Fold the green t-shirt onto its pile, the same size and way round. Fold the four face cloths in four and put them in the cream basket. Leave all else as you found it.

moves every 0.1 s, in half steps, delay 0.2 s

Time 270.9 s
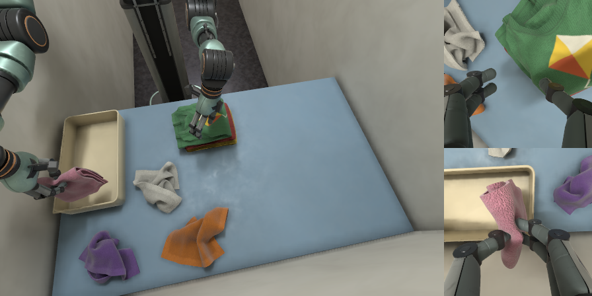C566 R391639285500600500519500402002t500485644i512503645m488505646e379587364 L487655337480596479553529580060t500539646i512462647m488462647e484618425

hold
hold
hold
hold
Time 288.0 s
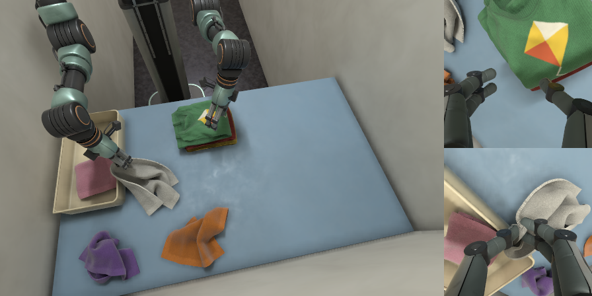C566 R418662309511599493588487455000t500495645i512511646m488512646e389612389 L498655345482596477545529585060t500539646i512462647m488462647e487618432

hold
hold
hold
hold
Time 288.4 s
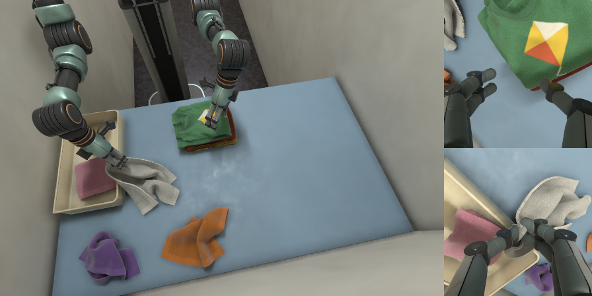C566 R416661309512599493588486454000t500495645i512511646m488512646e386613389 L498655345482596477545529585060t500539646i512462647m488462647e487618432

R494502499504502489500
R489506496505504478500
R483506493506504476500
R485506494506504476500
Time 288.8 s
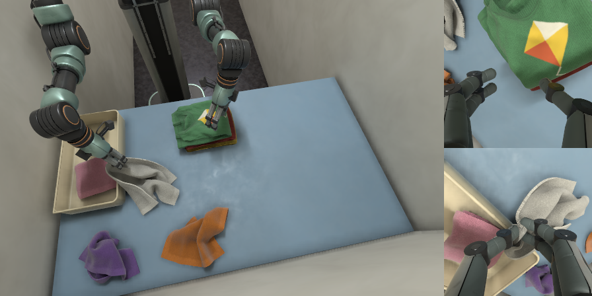C566 R416662309517598494587482453000t500495645i512511646m488512646e385613389 L499655345482596477545529584060t500539646i512462647m488462647e487618432

R485506494507504474500
R487506495506502476500t500527482
R492502498504502484500
hold
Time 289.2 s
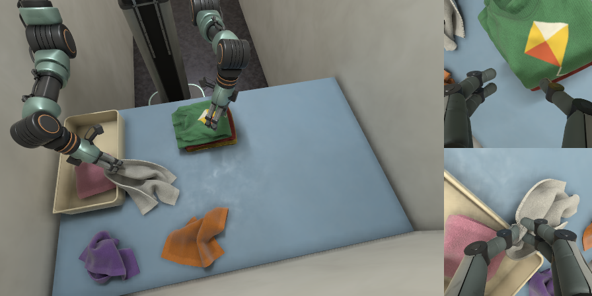C566 R413664307535594499581469450000t500495645i512511647m488512646e375612386 L498655345482596477545529585060t500539646i512462647m488462647e487618432

hold
hold
hold
hold
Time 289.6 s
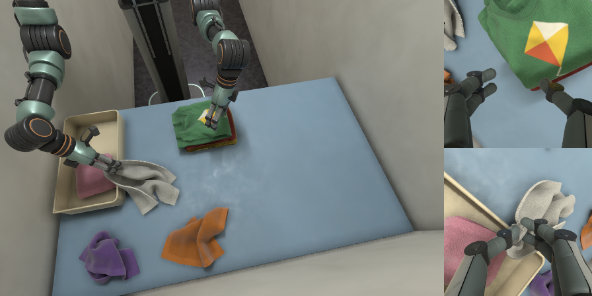C566 R413664307539592499579466449000t500495645i512511646m488512646e372611385 L498655345482596477545529585060t500539646i512462647m488462647e487618432

R502498501 B500500499
R509498500500498500500 B500500497
R513498500 B500500494
R518498501500496500500 B500500492
R522498501500496500500 B500500489
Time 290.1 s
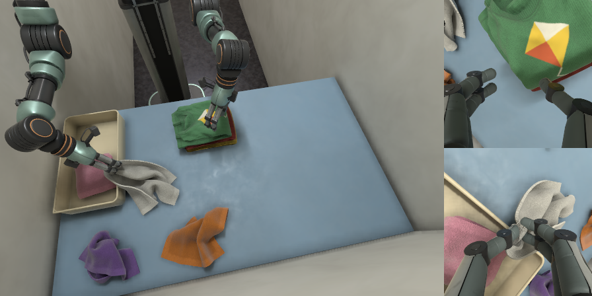C566 R413664307539592500579466449000t500495645i512511646m488512646e373611385 L498655344482596477546529584060t500539646i512462647m488462647e487618432

R527496501500494500500 B500500487
R531498501500494500500 B501500485
R534498500500494500500 B501500484
R539498499500494500500 B500499482
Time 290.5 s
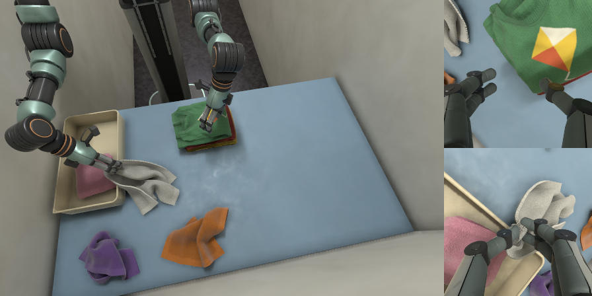C566 R413664307539592500579466449000t500495645i512511646m488512646e374610386 L494655342481596478548529583060t500539646i512462647m488462647e486618430

R542498498499492502500 B500499480
R546496500498492499500 B500500479
R546498500498492499500 B501500478
R548496499500490500500 B501500477
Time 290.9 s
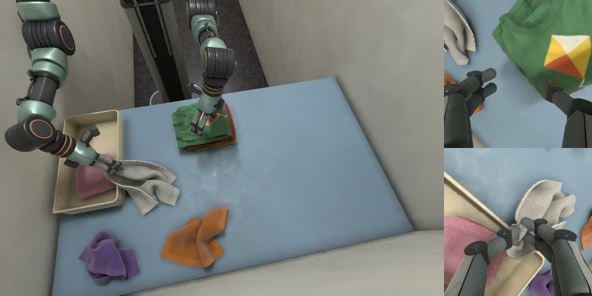C566 R413664307538592500579467449000t500495645i512511646m488512646e376609386 L487655338480596479553529580060t500539646i512462647m488462647e484618427

R550498500500490500500 B501500476
R551498498500490500500 B500500476
R550498500500492500500 B500499476
R550496500500492500500 B500499476
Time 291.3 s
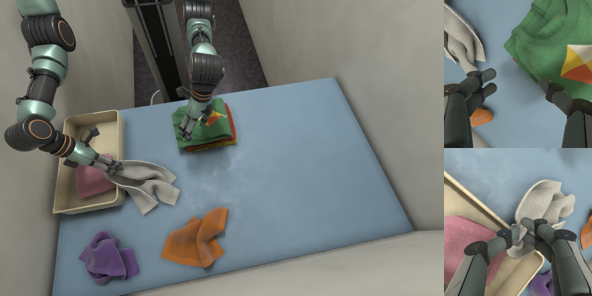C566 R412664307539592499579466449000t500495645i512511646m488512646e378606386 L479655334479596480558529576060t500539646i512462647m488462647e482618423

R547498501500490500500 B501500476
R548496499500490500500 B501500476
R547498498500492500500 B500500478
R547498498500492500500 B500500479
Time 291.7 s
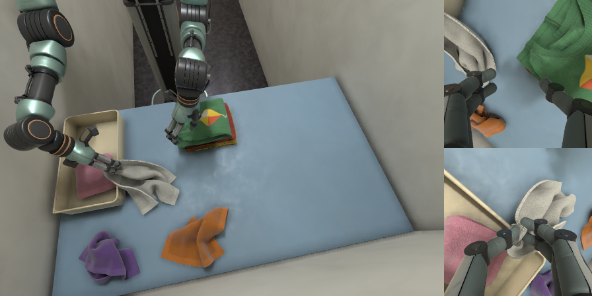C566 R412664307539592500579466449000t500495645i512511646m488512646e379602386 L469655330477596482564529572060t500539646i512462647m488462647e478618419

R540496501500492500500 B500500480
R538494501497494501500 B501499481
R534498500498494499500 B500499483
R532498499500494500500 B500500485
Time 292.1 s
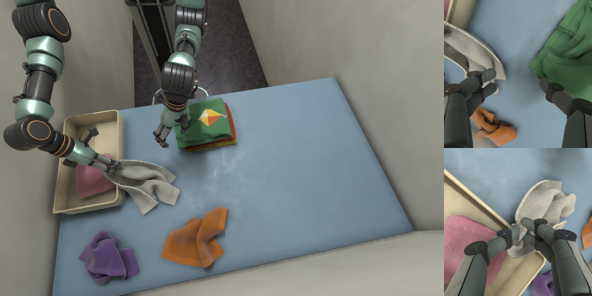C566 R412664307539592500579467448000t500495645i512511646m488512646e379598386 L461655328476596483568529568060t500539646i512462647m488462647e476618416

R525498500500496500500 B500500487
R524496502500496500500 B501500489
R519498503500496500500 B500500491
R512498502 B500500494
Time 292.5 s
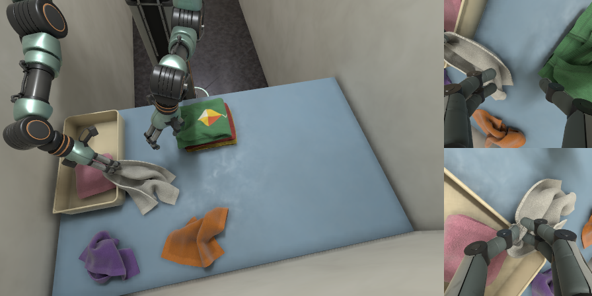C566 R411664307539592499579466448000t500495645i512511646m488512646e379595386 L455655326475596484571529565060t500539646i512462647m488462647e473618413

R506496501 B500500496
hold
R501498503
hold
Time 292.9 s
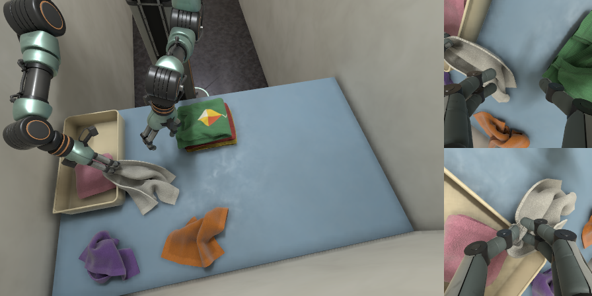C566 R411664307539592499578466448000t500495645i512511646m488512646e379593385 L453655326475596485572529563060t500539646i512462647m488462647e472618412

R500498504
hold
hold
L499506493497512496500t500495500i500505500m500505500
L499516481498526492500
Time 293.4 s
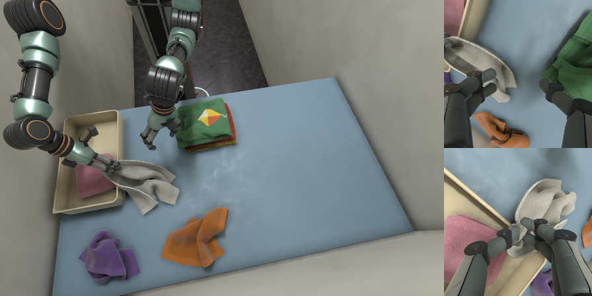C566 R411664307539592499578466448000t500495645i512511646m488512646e379593385 L453655326475596485572529563060t500539646i512462647m488462647e472618412

L497520476497532489500t500495500i500505500m500505500
L497520476497532489500t500495500i500505500m500505500
L499520477497532489500t500496499m500503499
L501518478496532491500t500487497i500510498m500510498
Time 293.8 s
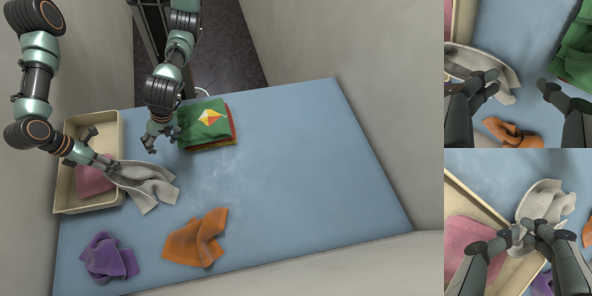C566 R411664307539592499578466448000t500495645i512511646m488512646e379593385 L453659322478597487583525549051t500534646i512466647m488466647e472616408

L498518478496532491500t500497499i500503499m500503499
L498518478496530491500t500501501i500500501m500500501
L499520477497532489500i500497501
L499520477497532489500m500498501
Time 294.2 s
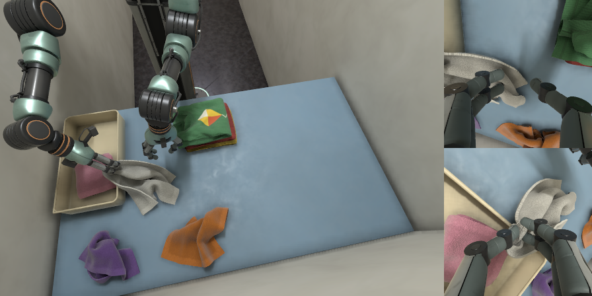C566 R411664307539592499578466448000t500495645i512511646m488512646e379593385 L453663317483598490594520528036t500526644i512473646m488473646e471614402

L498518478496530491500
L498518478496532491500t500501500
L499518477495532488500
L498520478495530488500
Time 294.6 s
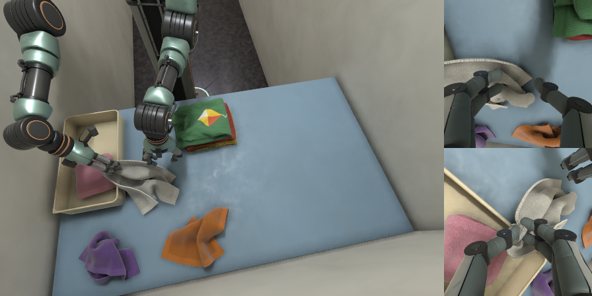C566 R411664307539592499578466448000t500495645i512511646m488512646e379593385 L452668311487599491599513505043t500530646i512470647m488470647e470610397

L498520478496530491500
L499518481498530492500
L500508487498520495500
hold
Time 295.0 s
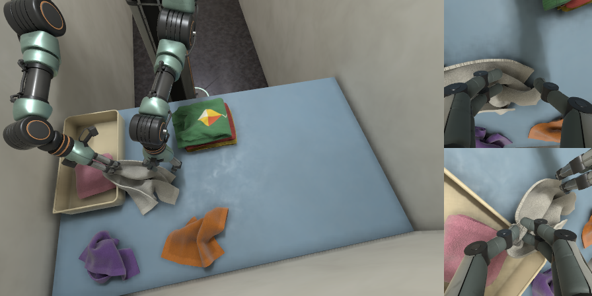C566 R411664307539592499578466448000t500495645i512511646m488512646e379593385 L452673306493599491598505481044t500531646i512470647m488470647e469606391

L501498503498500499500
L500498504
hold
hold
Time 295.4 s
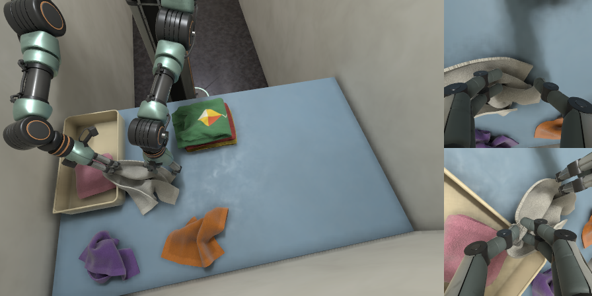C566 R411664307539592499578466448000t500495645i512511646m488512646e379593385 L453674305495599491597503476044t500531646i512470647m488470647e469604388

hold
L498510504500498500500
L497522505
L497528505500498500500
L497526505500498500500
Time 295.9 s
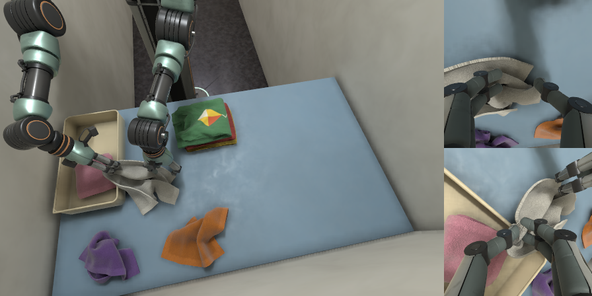C566 R411664307539592499578466448000t500495645i512511646m488512646e379593385 L452674305495599491597503476044t500531646i512470647m488470647e469604388

L497526505503498499500
L497526505
L498526504500498500500
L499524506500496500500
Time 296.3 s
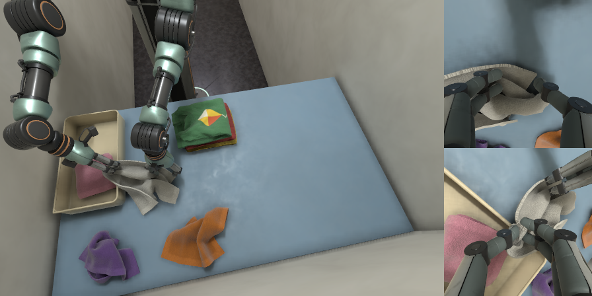C566 R411664307539592499578466448000t500495645i512511646m488512646e379593385 L452681306495600492597503478044t500531646i512470647m488470647e469602387

L500512504
hold
L502504505
hold
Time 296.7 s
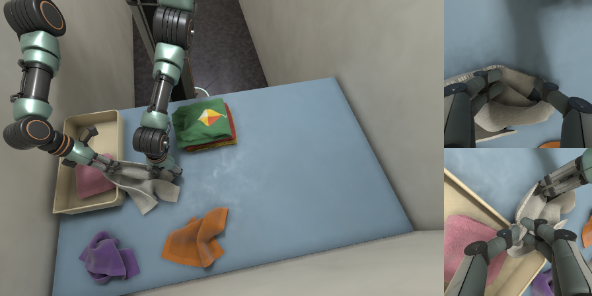C566 R411664307539592499578466448000t500495645i512511646m488512646e379593385 L451685306495600492598503479044t500531646i512470647m488471646e469600384

Lt500495500i500504500m500503501
Li500505500m500504501
Lt500495500i500505500
Lt500495500i500505500m500505500
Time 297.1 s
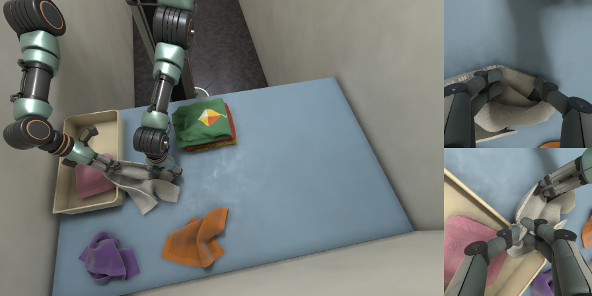C566 R411664307539592499578466448000t500495645i512511646m488512646e379593385 L451685306495600492598504479041t500529646i512471647m488471646e469600384

Lt500495500i500505500m500505500
Lt500495500i500505500m500505500
Lt500495500i500505500m500505500
Lt500495500i500505500m500505500
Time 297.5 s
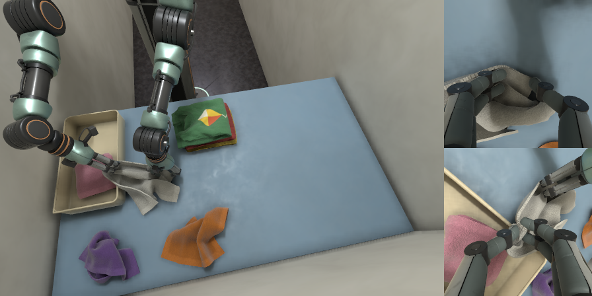C566 R411664307539592499578466448000t500495645i512511646m488512646e379593385 L451685306494599492598504479031t500523646i512477647m488473647e469600384

Lt500495500i500506500m500505500
Lt500495500i500506500m500505500
Lt500495500i500506500m500501500
Lt500495500i500507499m500499500
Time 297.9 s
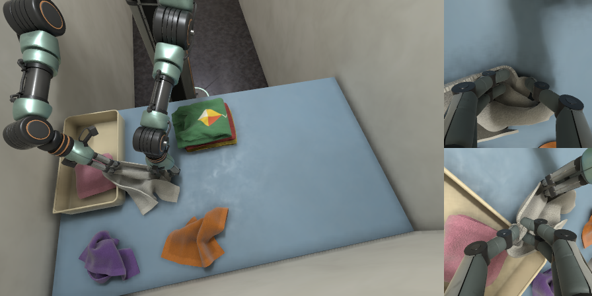C566 R411664307539592499578466448000t500495645i512511646m488512646e379593385 L451685306494599492598504479023t500518646i512481647m488475647e469600384

Lt500495500i500507499m500499500
Lt500495500i500507499
Lt500495499i500507499
Lt500494500i500502499
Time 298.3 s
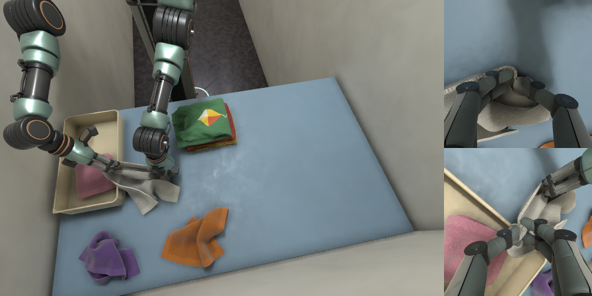C566 R411664307539592499578466448000t500495645i512511646m488512646e379593385 L451685306494599492598504479015t500512646i512485647m488475646e469600384

Lt500495500
Lt500495500
Lt500495499
Lt500494497i500507498m500504500
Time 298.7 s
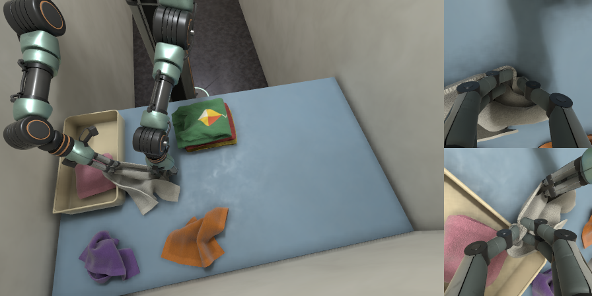C566 R411664307539592499578466448000t500495645i512511646m488512646e379593385 L451685306494599492598504480009t500506646i512485647m488475646e469600384

Lt500484491i500516494m500514497
Lt500476484i500524489m500522493
Lt500475483i500526488m500522492
Lm500518493
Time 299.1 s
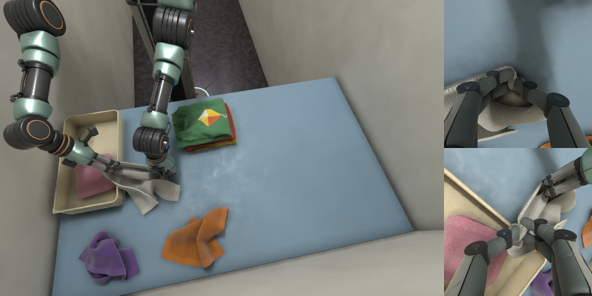C566 R411664307539592499578466448000t500495645i512511646m488512646e379593385 L451685306494600492598504480001t500501644i512486647m488479645e469600384

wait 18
R498494504 L504486505
R498492504 L504470505
R498490504 L503460506
R497488505 L502458505
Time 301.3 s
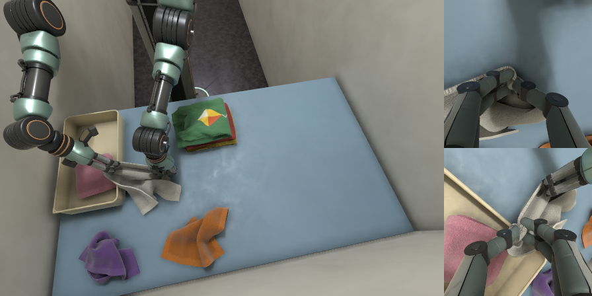C566 R411664307539592499578466448000t500495645i512511646m488512646e379593385 L451685306495600492598503480000t500499643i512486647m488483644e469601385

R496488507 L500458504
R497488505 L499458502500498500500
R495488504499498502500 L499458502503488504500
R495486504500498504500 L500458500502478508500
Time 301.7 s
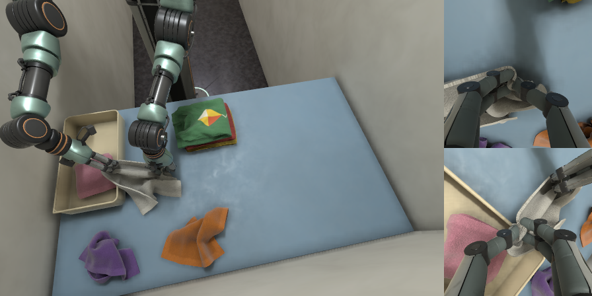C566 R411662307539592499578466448000t500495645i512511646m488512646e379595386 L451677306495600492598503479000t500499643i512486647m488483644e468604388

R497486505499498506500 L503458499503472511500
R498482504499496506500 L502458501503470511500
R497482505499496506500 L502458501503470511500
R496480503499496506500 L500458500503470511500
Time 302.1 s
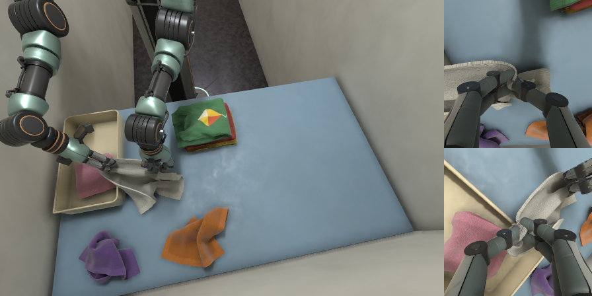C566 R410660307536593499580468449000t500495645i512511646m488512646e380595387 L451668306491599493599508493000t500499643i512487647m488483644e469604389

R495480504499498506500 L500458500503470511500
R494478503497498505500 L501458498502470513500
R495478504499496506500 L501460498502472513500
R495478504499496506500 L500462500503474511500i500525488
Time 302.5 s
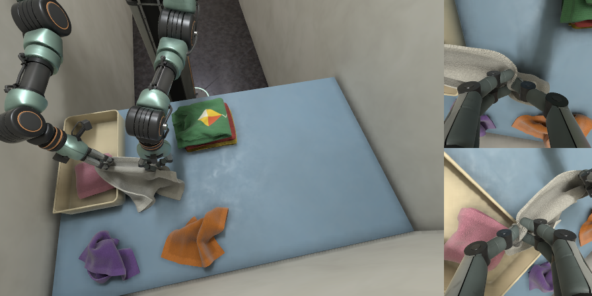C566 R409656307532595499583471451000t500495645i512511646m488512646e381595388 L451659305485599492597516516000t500499643i512487647m488484644e470605389

R498484504 L500474500503484506500
hold
hold
hold
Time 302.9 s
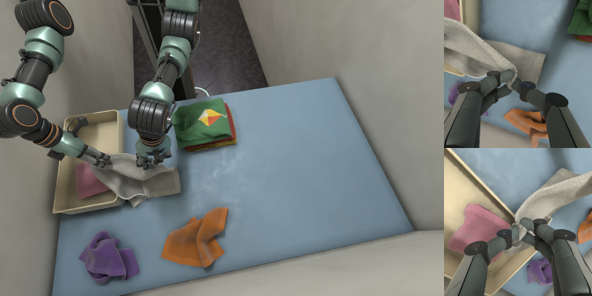C566 R408652308529596498585474453000t500495645i512510646m488512646e382596388 L451652305479597491592523533000t500499643i512487647m488484644e472605389

hold
hold
B500499507
B500498522
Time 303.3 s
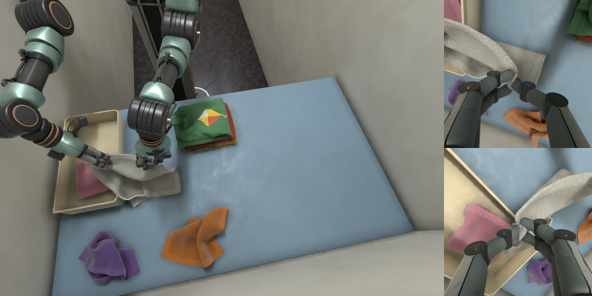C566 R408652308529596498585474453000t500495645i512510646m488512646e382596388 L451652305479597492592523533000t500499643i512487647m488484644e472605389

B501496540
B502495554
B502494561
Li500525488 B501494558
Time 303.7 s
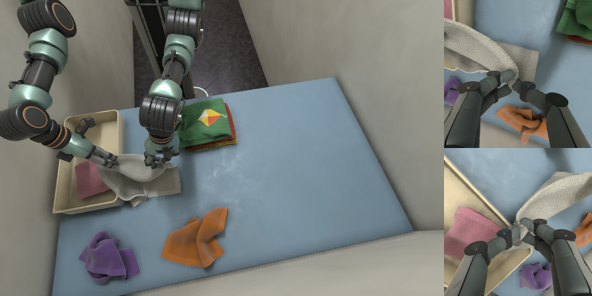C566 R416652307529596500587474459000t500495645i512510646m488512646e386596386 L459652307480597490590522538000t500499643i512487647m488484644e476605392

B501495550
B501496534
B500498516
hold
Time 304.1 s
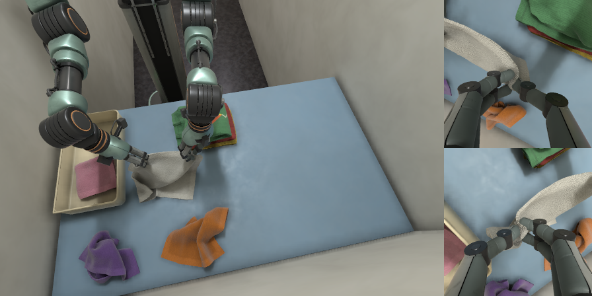C566 R440653307528596505593474474000t500495645i512510646m488511646e397596379 L483653314481597487582523553000t500499643i512487647m488484644e484605400

hold
hold
L499498502500498500500
hold
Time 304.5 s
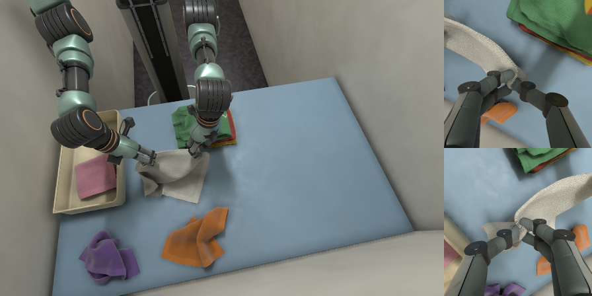C566 R443652307528596506594474476000t500495645i512510646m488511646e398596379 L486652315482597486580523555000t500499643i512487647m488484644e485605402

hold
hold
hold
R498494504 L498494504
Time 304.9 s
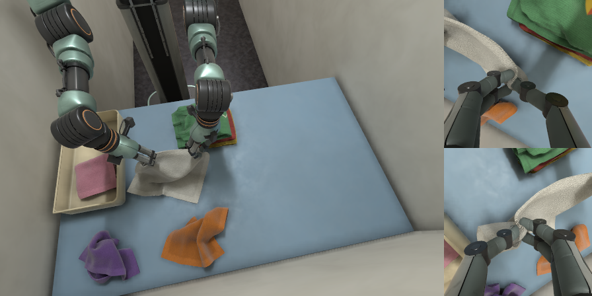C566 R444652307528596506594474476000t500495645i512510646m488511646e398596379 L486653315482597486580523556000t500499643i512487647m488484644e485605402

R494478503496500498500 L495480502497500501500
R487462502495500497500 L490462501496500503500
R486454501495500497500 L486452501494500503500
R484452500495502497500 L486452501494500503500
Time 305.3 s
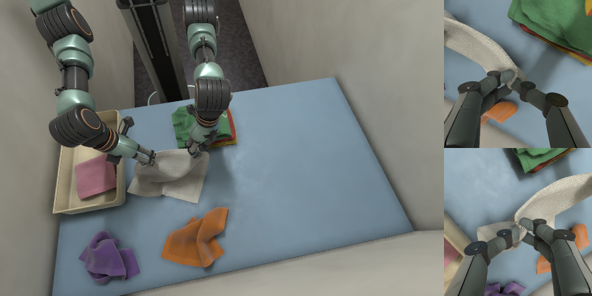C566 R443651307529596505593473476000t500495645i512510646m488511646e398597380 L486651315482597486580523555000t500499643i512487647m488484644e485605402

R484452500493502496500 L486452501495500502500
R486454501492500498500 L486452501496498503500
R486452501492500498500 L486452501494498503500
R486454501495500497500 L488454500494500503500
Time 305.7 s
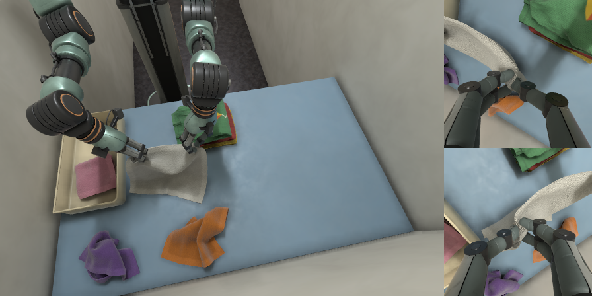C566 R440641307531595500592470477000t500495645i512510646m488511646e397599382 L483641315480596482579527554000t500499643i512487647m488484644e483605402

R486454501495500497500 L487454502496500503500
R487452500495502497500 L486452501496500503500
R484452500493502496500 L486452501494500503500
R484452500493500496500 L486452501494500503500
